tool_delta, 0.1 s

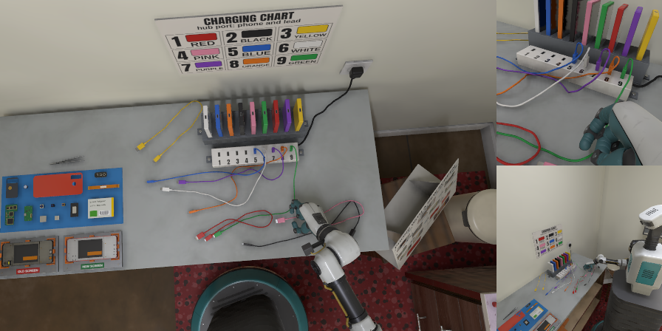R 127 1225 38, -49 87 -5, -16 -3 99, 11, tips 18 29 106, 18 66 108, 6 43 74, -10 40 66, -21 39 59. Base. Camera 2091, -1 99 17, 100 1 0

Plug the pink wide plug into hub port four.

R500500507500500500501t500500500i500500499m500500500r500500500l501500499 B500500500
